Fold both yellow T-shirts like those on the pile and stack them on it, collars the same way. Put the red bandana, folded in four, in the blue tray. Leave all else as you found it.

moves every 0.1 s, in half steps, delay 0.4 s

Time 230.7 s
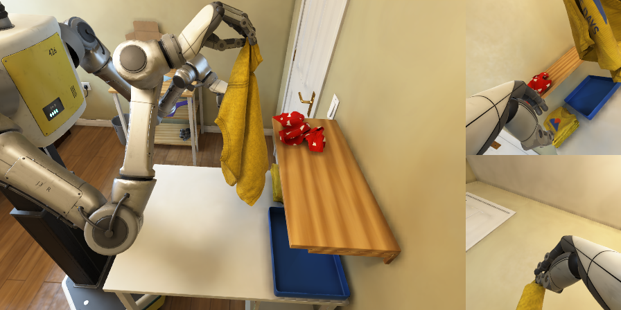C541 R512538393589534531532406512000t517543634i526554636m505553636r489551631e442618328 L508628457525597492408526528040t514477634i525421635m507421635r489421631e417647494

Rt505540478
Rt505540478
Rt505540478
Rt505540478
Rt505540478
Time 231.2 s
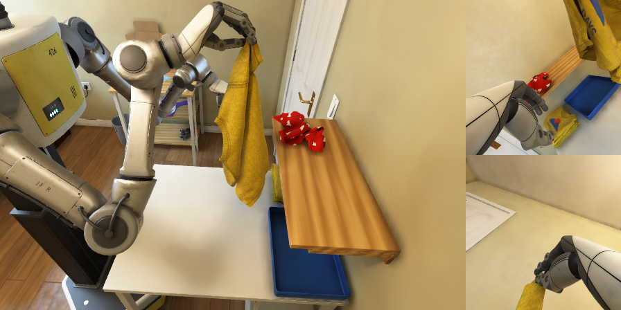C541 R512538393589534531532406512000t517543634i526554636m505553636r489551631e442618328 L508628457525597492408526528040t514477634i525421635m507421635r489421631e417647494

Rt505540478
Rt505540478
Rt505540478
Rt505540478
Rt505540478
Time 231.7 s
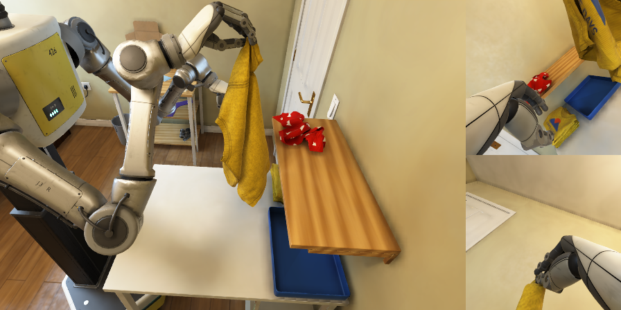C541 R512538393589534531532406512000t517543634i526554636m505553636r489551631e442618328 L508628457525597492408526528040t514477634i525421635m507421635r489421631e417647494

Rt505540478
Rt505540478
Rt505540478
Rt505540478
Rt505540478
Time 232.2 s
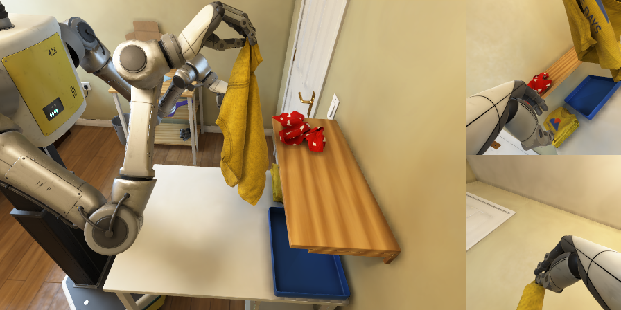C541 R512538393589534531532406512000t517543634i526554636m505553636r489551631e442618328 L508628457525597492408526528040t514477634i525421635m507421635r489421631e417647494

Rt505540478
Rt505540478 B496500500
Rt505540478 B487500500
Rt505540478 B475501500
Rt505540478 B463501500
Rt505540478 B452501499
Rt505540478 B444501499
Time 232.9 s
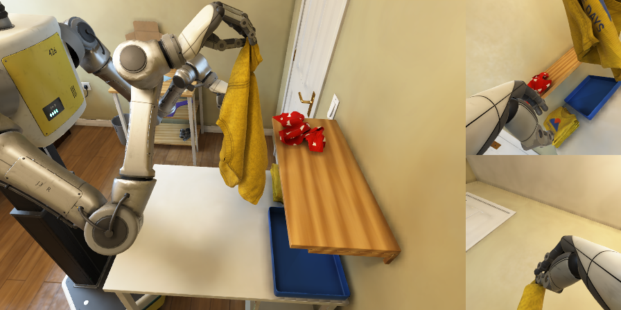C541 R512539393589534531532406512000t517543634i526554636m505553636r489551631e442618328 L508628457525597492408526528040t514477634i525421635m507421635r489421631e417647494

Rt505540478 B437501499
Rt505540478 B434501500
Rt505540478 B432501500
Rt505540478 B433501499
Rt505540478 B436501499
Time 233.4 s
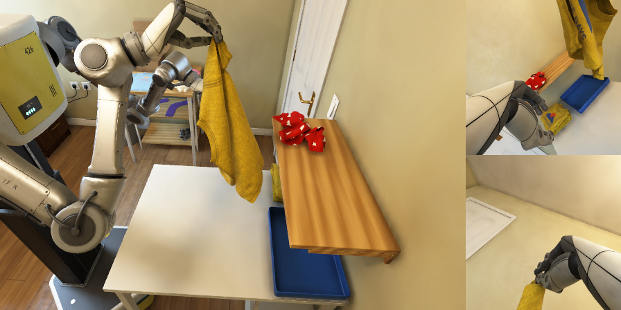C541 R490538394589534531532406511000t517543634i526554636m505553636r489551631e422618329 L488628458525597492408526529040t514477634i525421635m507421635r489421631e396647495

Rt505540478 B442501499
Rt505540478 B449501500
Rt505540478 B458501500
Rt505540478 B470501500
Rt505540478 B482501500
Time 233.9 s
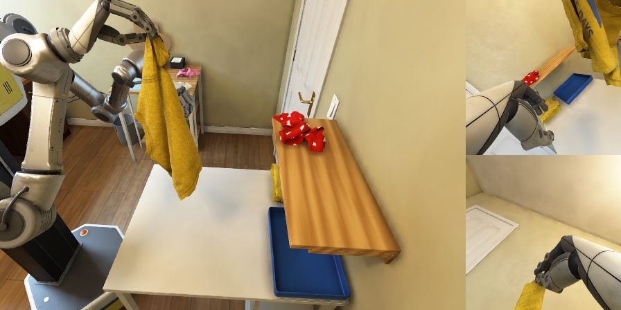C541 R456538395589534530532406511000t517543634i526554636m505553636r489551631e387618331 L453628459525597492408526529040t514477634i525421635m507421635r489421631e362647497

Rt505540478
Rt505540478
Rt505540478
Rt505540478
Rt505540478
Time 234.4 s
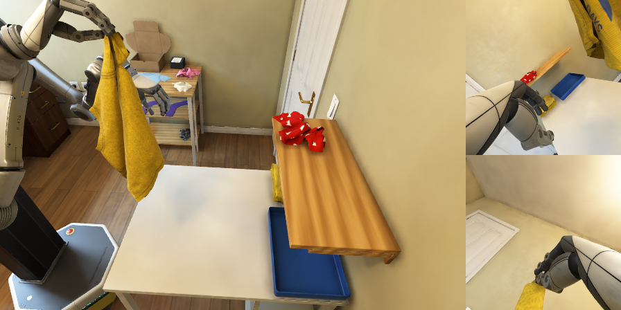C541 R436538397589534530532406511000t517543634i526554636m505553636r489551631e367618333 L433628461525596492408526529040t514477634i525421635m507421635r489421631e343647498

Rt505540478
Rt505540478
Rt505540478
Rt505540478
Rt505540478
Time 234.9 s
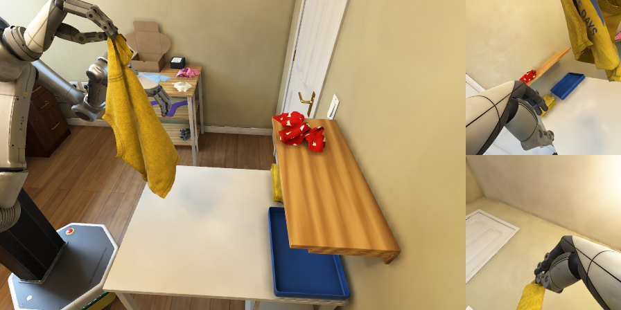C541 R437539397589534530532406511000t517543634i526554636m505553636r489551631e367618333 L434628461525597492408526529040t514477634i525421635m507421635r489421631e343647499

Rt505540478
Rt505540478
Rt505540478
Rt505540478
Rt505540478
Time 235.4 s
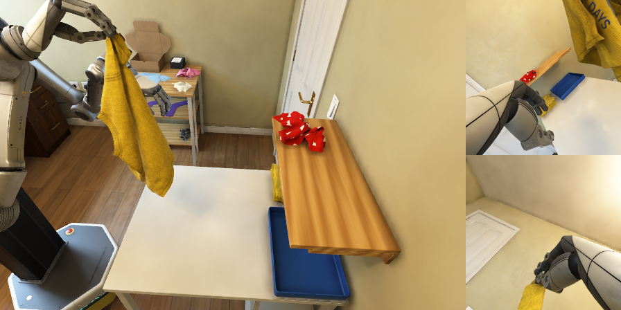C541 R437539397589534530532406511000t517543634i526554636m505553636r489551631e367618333 L434628461525597492408526529040t514477634i525421635m507421635r489421631e343647499

R498504500t505540478 L498504500
R496514500t505540478e500516500 L498514500e502514500
R496524500t505540478e502528500 L496526500e504528498
R496536500t505540478e502538500 L496536500e506538498
R498544500t505540478e498546500 L498544500e502542500
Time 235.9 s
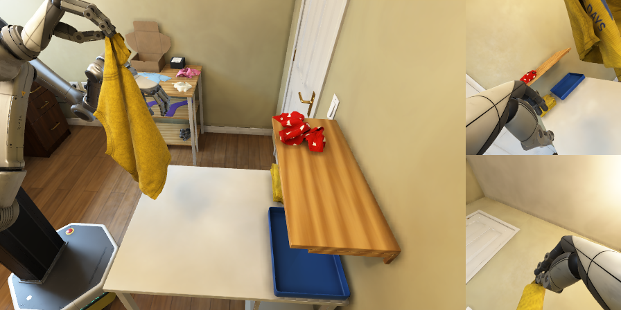C541 R436538397589534530532406511000t517543634i526554636m505553636r489551631e367618333 L434628461525597492408526529040t514477634i525421635m507421635r489421631e343647499

R498554500t505540478e492556502 L498554500e496546500
R496548500t505540478e496550502 L498548500e498544500
R496544500t505540478e498546500 L498544500e500542498
R496538500t505540478e500542500 L498538500e504540498
R498540500t505540478e500542500 L496540500e502540500
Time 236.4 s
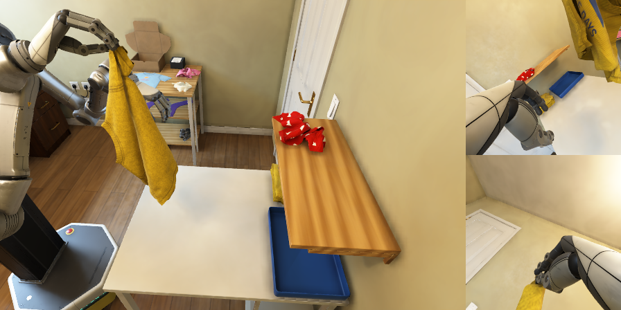C541 R436545397589534530532406511000t517543634i526554636m505553636r489551631e367626333 L434635461525597492408526529040t514477634i525421635m507421635r489421631e342655499

R498538500t505540478e502540500 L498536498e504540500
R496540498t505540478e500542500 L498540500e504540500
R496542498t505540478e500544500 L498542500e502542498
R496542500t505540478e498546500 L496544500e502544498
R496542500t505540478e500544500 L498542500e502542498
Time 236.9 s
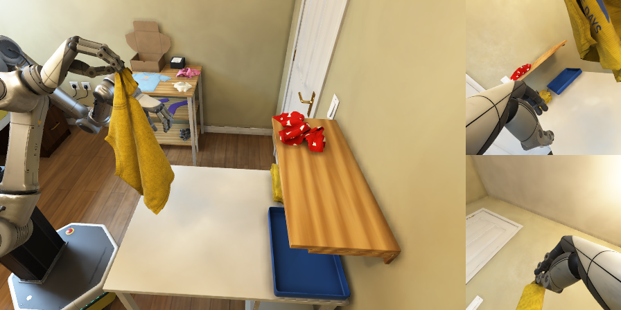C541 R436558397589534530532406511000t517543634i526554636m505553636r489551631e366638333 L434647461525597492408526529040t514477634i525421635m507421635r489421631e341667499

R496538500t505540478e502540500 L498538500e506540500
R498540500t505540478e500542500 L498538500e504542500
R498542500t505540478e500544502 L498542500e502542500
R498542500t505540478e500544502 L498542500e502542500
R496540500t505540478e500544500 L496540500e502542500
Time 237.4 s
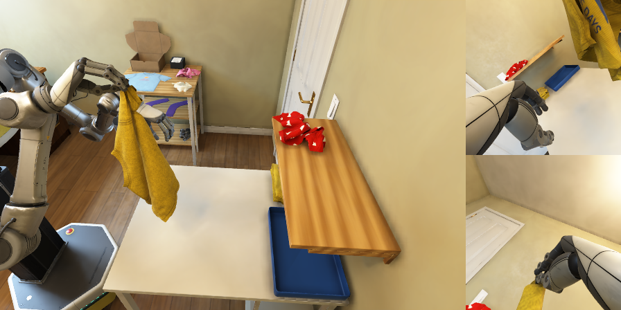C541 R436569397589534530532406511000t517543634i526554636m505553636r489551631e366649333 L434659461525597492408526529040t514477634i525421635m507421635r489421631e341678499

R496538500t505540478e500542500 L496538500e504542498
R496536500t505540478e502540500 L498538500e506540498
R498530500t505540478e506534500 L498530498e510538498
R498520500t505540478e506524500 L498520500e510528500
Rt505540478
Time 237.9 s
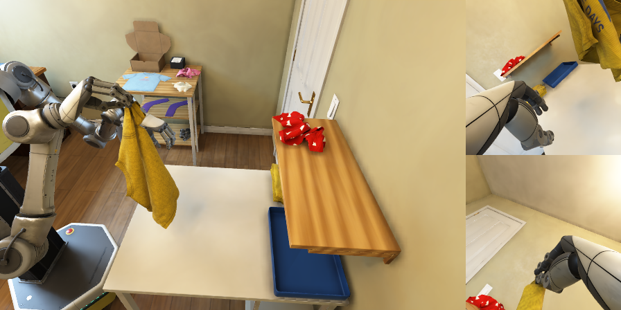C541 R437580397589534530532406511000t517543634i526554636m505553636r489551631e366661333 L434670461525597492408526529040t514477634i525421635m507421635r489421631e341689499

Rt505540478 L498500500
Rt505540478
Rt505540478
Rt505540478
Rt505540478
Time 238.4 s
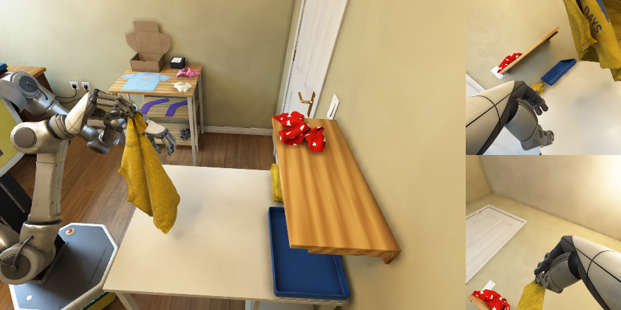C541 R437588397589534530532406511000t517543634i526554636m505553636r489551631e367668333 L434678461525597492408526529040t514477634i525421635m507421635r489421631e343697499

Rt505540478
Rt505540478
Rt505540478
Rt505540478
Rt505540478
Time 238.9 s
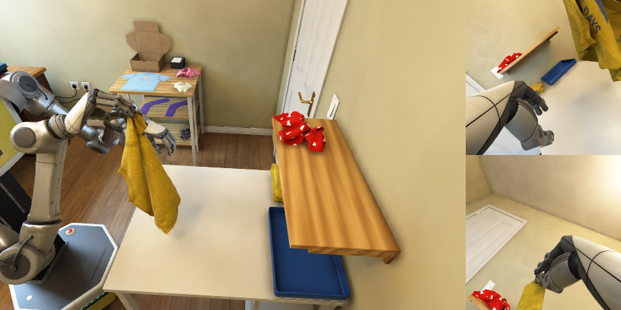C541 R437588397589534530532406511000t517543634i526554636m505553636r489551631e367668333 L434678461525597492408526529040t514477634i525421635m507421635r489421631e343697499

Rt505540478
Rt505540478
R500498506t505540478
R505498514500502502500t505540478 L500500500
R509498520t505540478 L502502502
R511500525498502504500t505540478 L504502502500500502500
R513500527498502504500t505540478 L502502502
R513500527500502504500t505540478 L502500502
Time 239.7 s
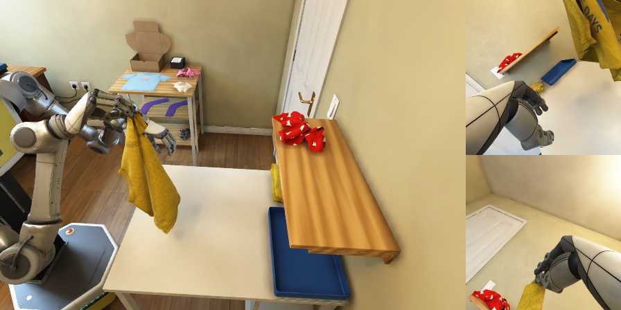C541 R437588397589534530532406511000t517543634i526554636m505553636r489551631e367668333 L434678461525597492408526529040t514477634i525421635m507421635r489421631e343697499

R515502529500502504500t505540478 L504502502500498500500
R517502533498502504500t505540478 L506502502502498502500
R517504533498504506500t505540478 L506502502
R517506531498504506500t505540478 L506502502
R517508533498504506500t505540478 L506504502500498502500
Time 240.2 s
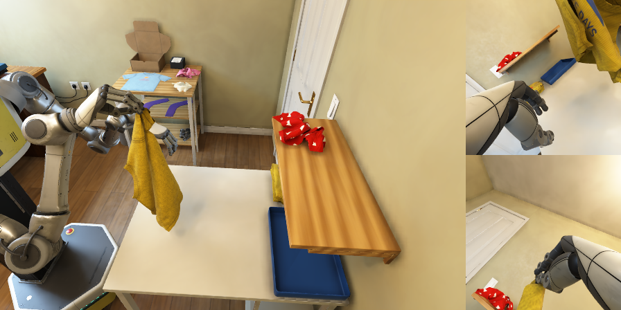C541 R440589403588537529535407512000t517543634i526554636m505553636r489551631e371666339 L435679461524597492408525529040t514477634i525421635m507421635r489421631e343697499

R517510531498504506500t505540478 L506504502
R517512529500504506500t505540478 L506502502
R517512527500504506500t505540478e507492520 L506502502500500502500
R515514525498504508500t505540478e507492518 L508504502
R513516519498504508500t505540478e505494518 L508506502502498502500
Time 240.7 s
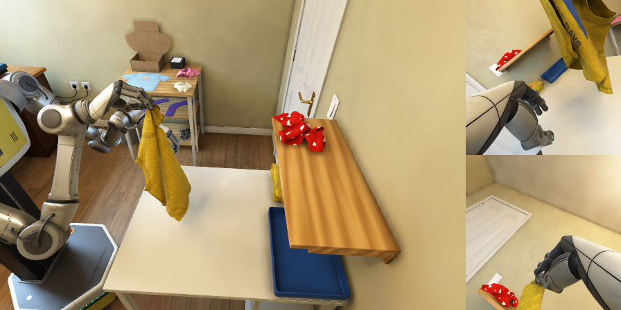C541 R446591412587542525540409512000t517543634i526554636m505553636r489551631e374663348 L437680462522597493407523528040t514477634i525421635m507421635r489421631e344696499

R511518515498504508500t505540478 L508506502502498502500
R509518512498504508500t505540478 L508504502502498502500
R508522508498504510500t505540478e502498504 L508504502
R506524502498506510500t505540478e504492492 L508504502500498502500
R504530496497506512500t505540478e505488480 L510504502500500504500
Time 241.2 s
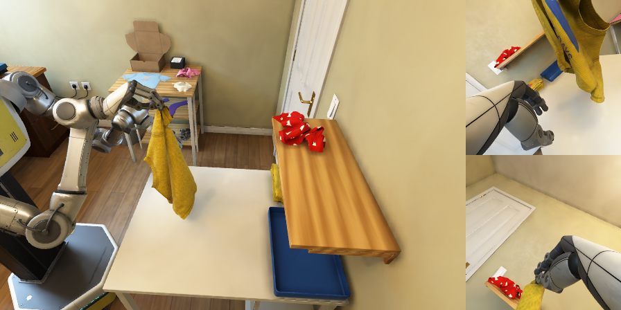C541 R451595419585548521547412512000t517543634i526554636m505553636r489551631e376661354 L439682463520598494406521527040t514477634i525421635m507421635r489421631e346695499

R502536492497506514500t505540478e503494486 L510504502
R502542492497508514500t505540478e498504496 L510504504502498502500
R502544492497508514500t505540478 L508504504
R500542492497508514500t505540478 L508504504502498502500
R498538490497506514500t505540478 L508504502
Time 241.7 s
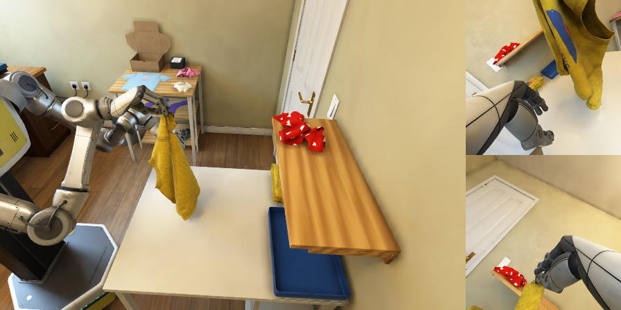C541 R453601421582555517554416511000t517543634i526554636m505553636r489551631e377660354 L442683464518598495405519526040t514477634i525421635m507421635r489421631e347694499

R499532486500506510500t505540478 L510504502500498502500
R497528484500504508500t505540478 L510504502500498502500
R497526480500504506500t505540478 L508504502502498502500
R497526476500502506500t505540478 L508504502502500502500
R495524474500502506500t505540478e486520491 L508504502500500502500
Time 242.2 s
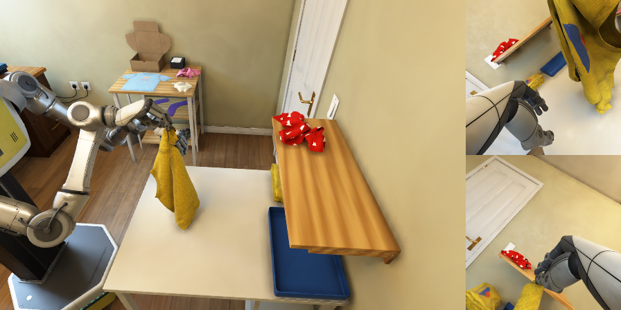C541 R454614418574566510565425509000t517543634i526554636m505553636r489551631e375662354 L445685465516599496405516525040t514477634i525421635m507421635r489421631e349693499

R495522472498504504500t505540478e484522493 L508504502500498502500
R495520470498504504500t505540478 L508504502502498502500
R494518466500504504500t505540478 L508504502502498502500
R494518464500504504500t505540478 L506504502
R494516464500504504500t505540478 L506502502500500502500
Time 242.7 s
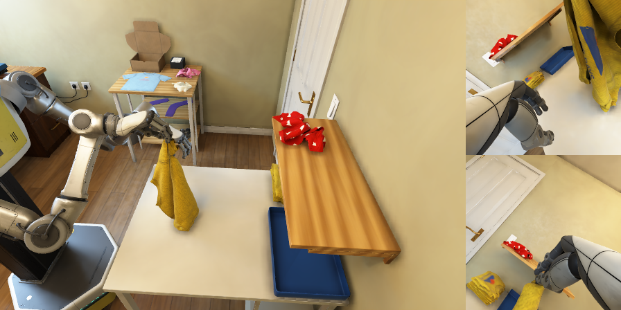C541 R454622413570571508570429507000t517543634i526554636m505553636r489551631e372667352 L448687466513599496404514524040t514477634i525421635m507421635r489421631e351692499

R494514466500502504500t505540478 L506502502
R492512466500502504500t505540478 L506502502500498502500
R494510466500502504500t505540478 L506504502502498502500
R493508468500502504500t505540478 L506502502
R493506470500502504500t505540478 L504502502500500502500
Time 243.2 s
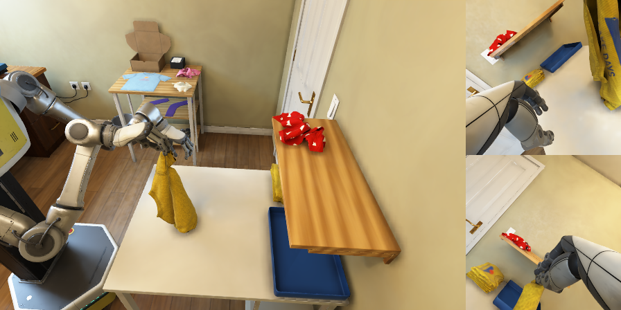C541 R453628405568573505573432505000t517543634i526554636m505553636r489551631e369671348 L450689467511599497403512523040t514477634i525421635m507421635r489421631e352691499

R493506470t505540478 L502502502
R493504472500502502500t505540478 L502502500
R493502476500502502500t505540478e495498480 L502500500502498500500
R493500480498502502500t505540478 L502500500
R495502482498502502500t505540478 L502500500
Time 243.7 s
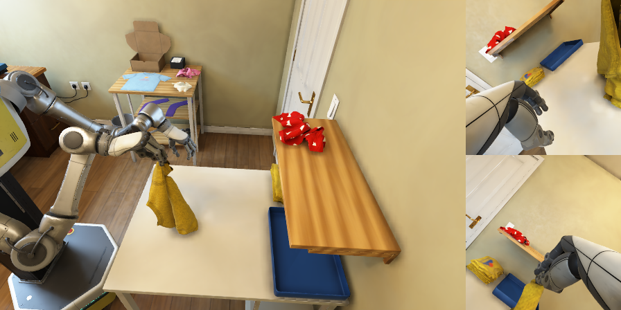C541 R452631397566575504575434504000t517543634i526554636m505553636r489551631e366673343 L452690468510600498403510522040t514477634i525421635m507421635r489421631e354690498

R495500488t505540478
Rt505540478
Rt505540478
R498498500t505540478
Rt505540478
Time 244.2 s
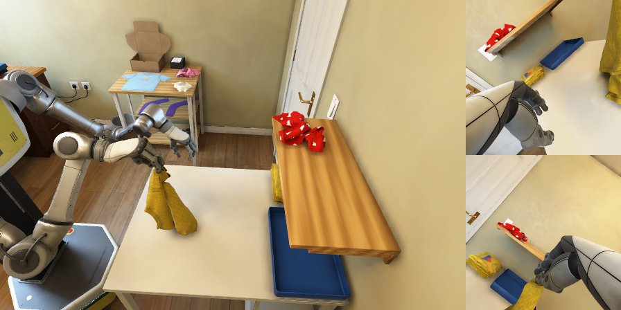C541 R450632390564576502576436503000t517543634i526554636m505553636r489551631e364674338 L453691468509600498403509522040t514477634i525421635m507421635r489421631e354689498

Rt505540478
Rt505540478
Rt505540478
Rt505540478
Rt505540478
Rt505540478
Rt505540478
Rt505540478 L498498498500502500500t500498500i500503500m500502500r500502500
Rt505540478 L498500494500506502500i500501500m499500500r500504500
Rt505540478 L499504488500510502500t501487498i500507499m500503500
Rt505540478 L499506484500514500500t500499500i500502500m500501500r500501500
Rt505540478 L499508480500518500500t500496500i500503500r500501500
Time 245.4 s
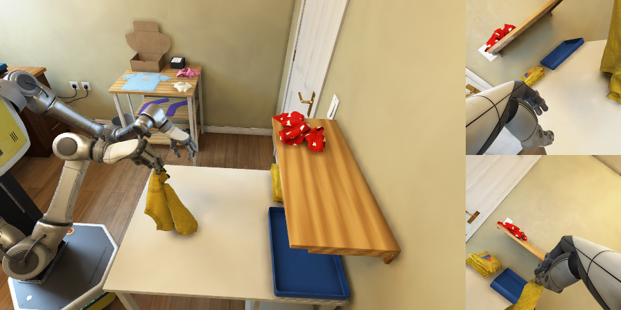C541 R450632390564577502577436503000t517543634i526554636m505553636r489551631e364674338 L453691468509600498403509522040t514477634i525422635m507421635r489421631e354689498

Rt505540478 L499510476500522500500t501486497i499509498m500505499
Rt505540478 L499512472500524500500t500501500i500499500m500502500
Rt505540478 L499514468500528500500t499505501
Rt505540478 L500516466500530502500
Rt505540478 L500518466500530502500
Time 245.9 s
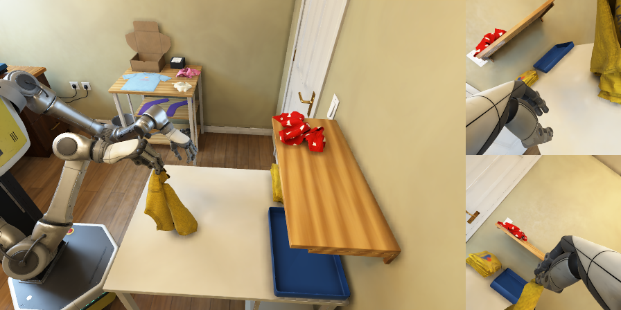C541 R450632390564577502577436503000t517543634i526554636m505553636r489551631e364674338 L453693464508600498406508533030t515471634i525427635m507423635r489425631e355689499

Rt505540478 L500518464500530500500
Rt505540478 L498520462500532500500
Rt505540478 L498520462498532500500
Rt505540478 L498522462498532500500
Rt505540478 L498522462500534500500
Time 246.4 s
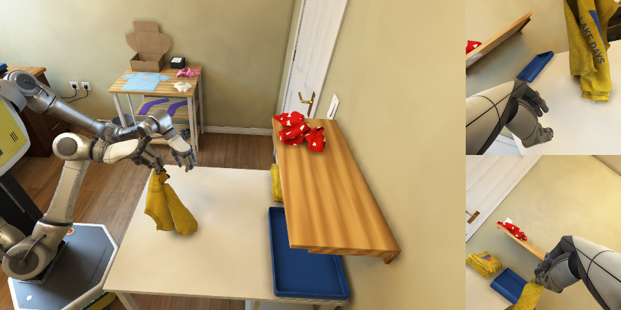C541 R450632390564577502577436503000t517543634i526554636m505553636r489551631e364674338 L454697457506600496416507554031t515473634i525425635m507425635r489425631e357687500

Rt505540478 L498524460500534500500
Rt505540478 L498524462500532500500
Rt505540478 L498524462500530500500
Rt505540478 L498520466498528500500
Rt505540478 L497520468498526500500
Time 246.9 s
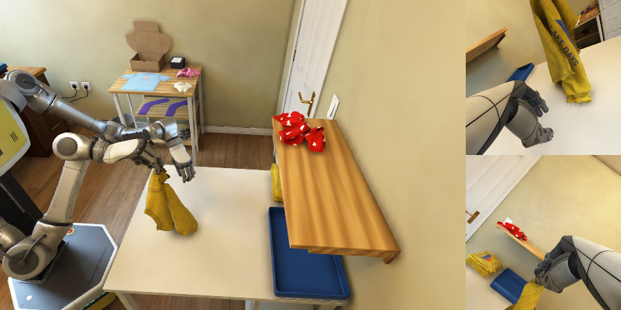C541 R450632390564577502577436503000t517543634i526554636m505553636r489551631e364674338 L453704446504600495438506578031t515473634i525425635m507425635r489425631e360684499

Rt505540478 L497520470500524500500
Rt505540478 L497518474500522500500
Rt505540478 L497514478500518500500
Rt505540478 L497512482500514500500
Rt505540478 L497508486500510500500
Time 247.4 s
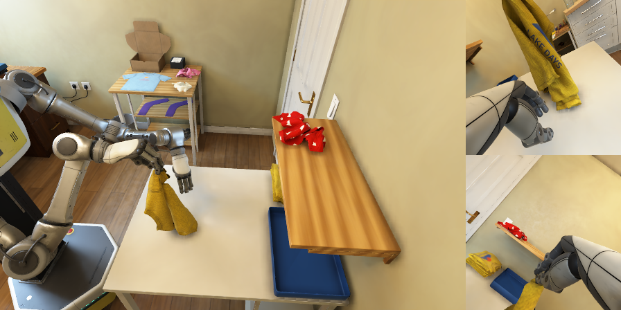C541 R450632390564577502577436503000t517543634i526554636m505553636r489551631e364674338 L453710436502600494461507592031t515473634i525425635m507425635r489425631e365680496

Rt505540478 L498502492500506500500
Rt505540478
Rt505540478
Rt505540478
Rt505540478
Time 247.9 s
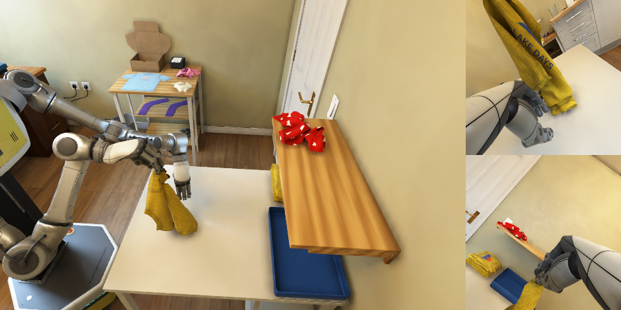C541 R450632389564577502577436503000t517543634i526554636m505553636r489551631e364674338 L453714432501600494473506596031t515473634i525425635m507425635r489425631e369678492

Rt505540478
Rt505540478 L498498500500496500500
Rt505540478 L498498498500492500500
Rt505540478 L496498498498488500500
Rt505540478 L496498496498484502500
Rt505540478 L496498494498480502500
Rt505540478 L498500494500478502500
Rt505540478 L496500494498474502500
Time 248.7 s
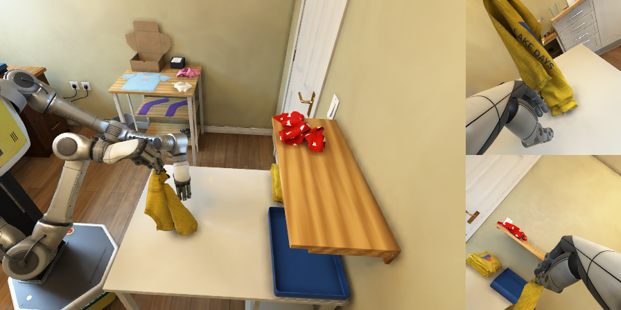C541 R450632389564577502577436503000t517543634i526554636m505553636r489551631e364674338 L453714431501600494471507596031t515473634i525425635m507425635r489425631e368678492

Rt505540478 L496500492498472502500
Rt505540478 L496502492498470504500
Rt505540478 L496502492498470504500
Rt505540478 L496502492498468504500
Rt505540478 L496504492498466502500e486514493
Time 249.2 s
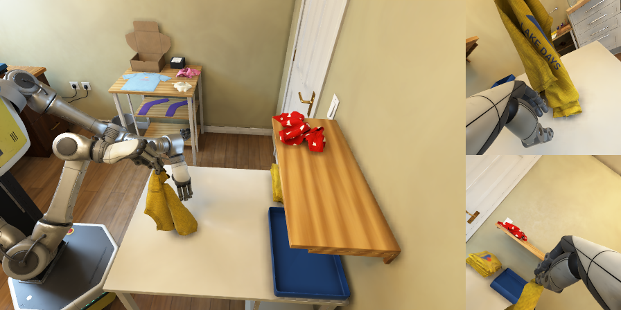C541 R450632389564577502577436503000t517543634i526554636m505553636r489551631e364674338 L453714430500600492454507589031t515473634i525425635m507425635r489425631e365682491

Rt505540478 L496504490498466502500e488512495
Rt505540478 L494504490498466504500e490510494
Rt505540478 L495504488498466504500e492508494
Rt505540478 L496502490498468502500e496504500
Rt505540478 L494504490496468502500e496504502
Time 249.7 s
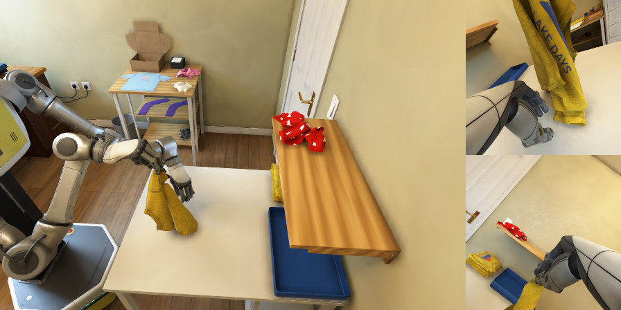C541 R450632389564577502577436503000t517543634i526554636m505553636r489551631e364674338 L453715428499599490430507572031t515473634i525425635m507425635r489425631e360687487

Rt505540478 L494504490496468502500e496504502
Rt505540478 L494506492496470502500e498502500
Rt505540478 L494506492496470502500e494504492
Rt505540478 L494506492496472502500e495506488
Rt505540478 L494508490496476502500e498502494
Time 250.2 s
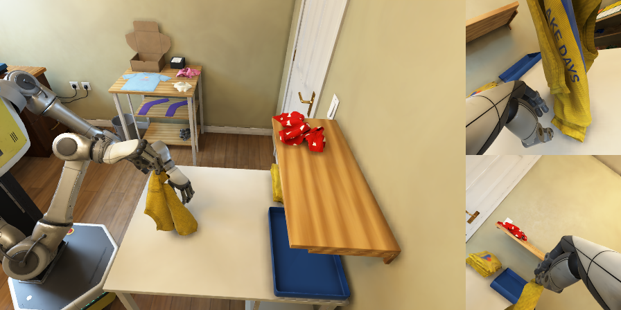C541 R450632389564577502577436503000t517543634i526554636m505553636r489551631e364674338 L452717425500599488414506550031t515473634i525425635m507425635r489425631e357689487

Rt505540478 L494508492496480500500e502498498
Rt505540478 L496510494498482500500e502498498
Rt505540478 L496516494498488500500e504498498
Rt505540478 L498520494e506496502
Rt505540478 L498514496e506494504
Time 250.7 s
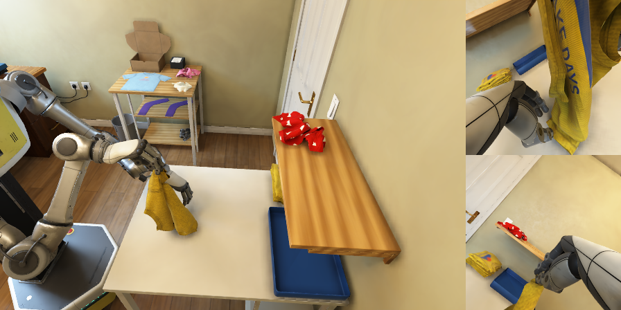C541 R450632389564577502577436503000t517543634i526554636m505553636r489551631e364674338 L451719422502599484403505523031t515473634i525425635m507425635r489425631e355691486

Rt505540478
Rt505540478
Rt505540478
Rt505540478
Rt505540478
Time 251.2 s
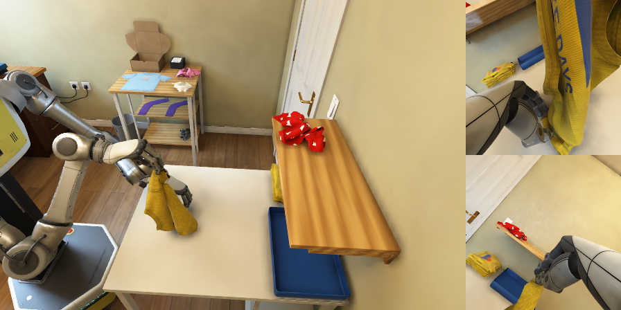C541 R450632389564577502577436503000t517543634i526554636m505553636r489551631e364674338 L451723421503598482401506514031t515473634i525425635m507425635r489425631e355691487

Rt505540478
Rt505540478 L498500502
Rt505540478 L498502500
Rt505540478 L498504500
Rt505540478 L498504500
Rt505540478 L498504500t500501500
Rt505540478
Rt505540478
Rt505540478
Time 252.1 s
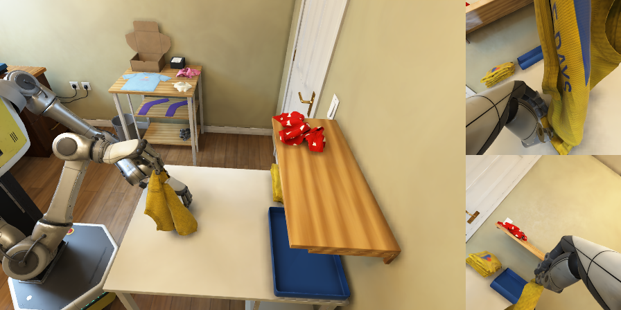C541 R450632389564577502577436503000t517543634i526554636m505553636r489551631e364674338 L451724420503598482401506514031t515473634i525425635m507425635r489425631e355691487

Rt505540478 Lt500501500
Rt505540478
Rt505540478
Rt505540478 Lt500501500
Rt505540478
Rt505540478 Lt500499500i500502500m500502500r500502500
Rt505540478 L498504500t500497500i500504500m500504500r500504500
Rt505540478 Li500504500m500504500r500504500
Rt505540478 Lt500497500i500504500m500504500r500504500
Rt505540478 Lt500497500i500504500m500504500r500504500
Rt505540478 Li500504500m500504500r500504500
Rt505540478 Lt500497500i500505500m500504500r500504500
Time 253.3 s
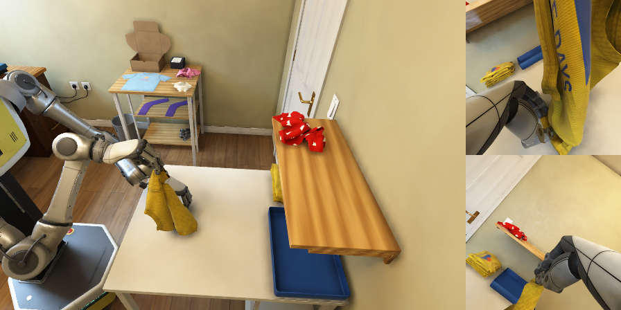C541 R450632389564577502577436503000t517543634i526554636m505553636r489551631e364674338 L451724420503598482401505514029t515472634i525427635m506427635r489427631e355691487

Rt505540478 Li500505500m500504500r500504500
Rt505540478 Lt500497501i500505500m500505500r500504500
Rt505540478 Li500505500m500505500r500504500
Rt505540478 L498504500t500497500i500505500m500505500r500504500
Rt505540478 Lt501495500i500505500m500505500r500504500
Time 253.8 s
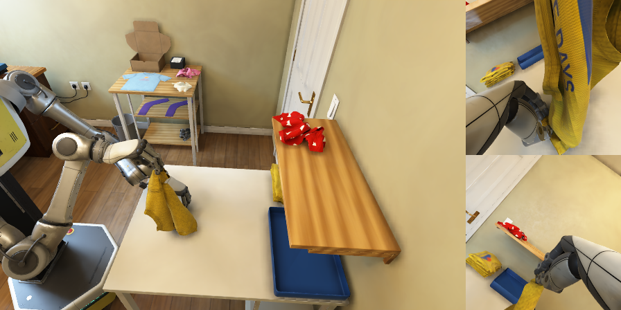C541 R450632389564577502577436503000t517543634i526554636m505553636r489551631e364674338 L451724420503598482401505514019t515468634i525433635m506434635r489433631e355691487

Rt505540478 Lt501495500i500505500m500505500r500504500
Rt505540478 Li500506500m500505500r500504500
Rt505540478 Lt501496500i500506499m500505500r500504500
Rt505540478 Lt501495500i500505499m500505500r500504500
Rt505540478 Lr500505500
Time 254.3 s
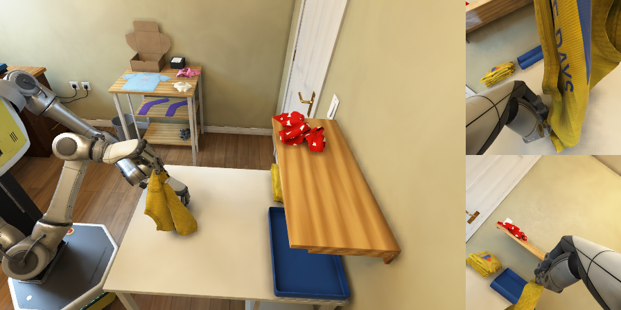C541 R450632389564577502577436503000t517543634i526554636m505553636r489551631e364674338 L451724420503598482401505514005t516463634i525442636m507441635r489440631e355691487

Rt505540478 Lt501488497i498507498m500504498
Rt505540478 L498504500t503473489i495516493m499509495
Rt505540478 Lt505460479i493523488m498513492
Rt505540478 Lt505459478i492524487m499512493
Rt505540478 Lt505463479i490523488m499508496
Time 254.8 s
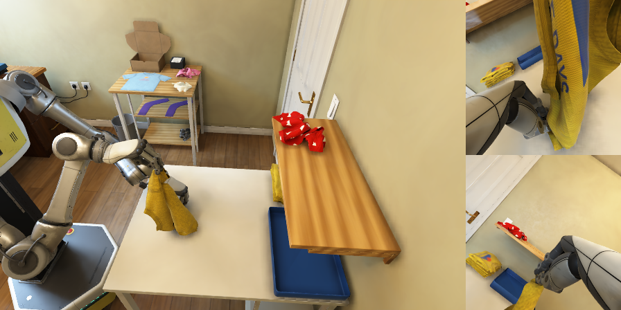C541 R450632389564577502577436503000t517543634i526554636m505553636r489551631e364674338 L451724420503598482401506514000t517461635i526446636m507446636r489447631e355691487

Rt505540478 Lt505463479i491525487
Rt505540478 L498504500t505464480
Rt505540478 Lt505464480
Rt505540478 Lt505464480
Rt505540478 Lt505464480
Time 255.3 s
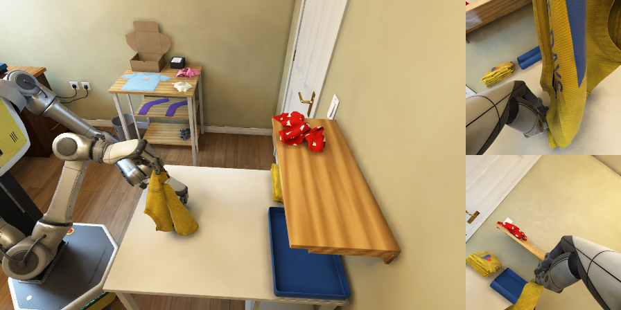C541 R450632389564577502577436503000t517543634i526554636m505553636r489551631e364674338 L451724420503598482401506514000t518455633i527445636m505455632r489448631e355691487

Rt505540478 Lt505464480
Rt505540478 Lt505464480
Rt505540478 Lt505464480
Rt505540478 Lt505464480
Rt505540478 Lt505464480
Rt505540478 L498504498t505464480
Rt505540478 Lt505464480
Rt505540478 Lt505464480
Rt505540478 Lt505464480
Rt505540478 Lt505464480
Rt505540478 Lt505464480
Rt505540478 Lt505464480
Rt505540478 Lt505464480
Rt505540478 Lt505464480
Rt505540478 L498500500t505464480
Rt505540478 L498494502t505464480
Rt505540478 L498486504t505464480
Rt505540478 L498476506t505464480
Rt505540478 L496468508500502500500t505464480
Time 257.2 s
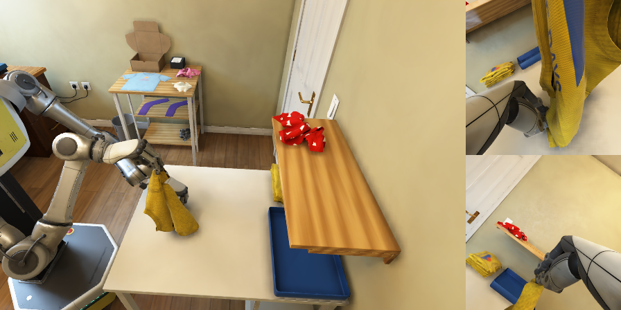C541 R450632389564577502577436503000t517543634i526554636m505553636r489551631e364674338 L451724420503598482401506514000t518454633i527444636m505456632r489449631e355691487

Rt505540478 L495466512498502498500t505464480
Rt505540478 L497466514498502494500t505464480
Rt505540478 L497468516498502492500t505464480
Rt505540478 L497468516500502494500t505465480
Rt505540478 L499470516500502494500t505465480
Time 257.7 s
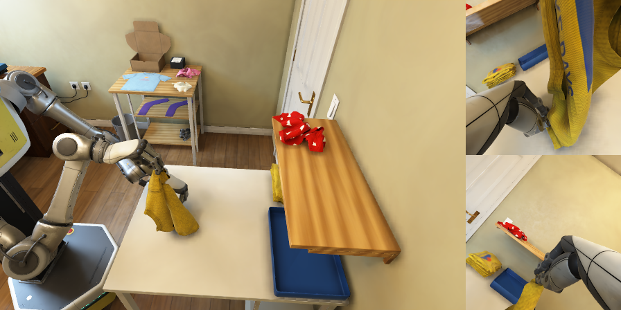C541 R450632389564577502577436503000t517543634i526554636m505553636r489551631e364674338 L451720421503598482401506514000t518454633i527444636m505456631r489449631e356690488

Rt505540478 L499474516498502494500t505465480
Rt505540478 L497482514t505465480
Rt505540478 L498488510498500498500t505465480
Rt505540478 L498494504500500498500t505465480
Rt505540478 Lt505465480
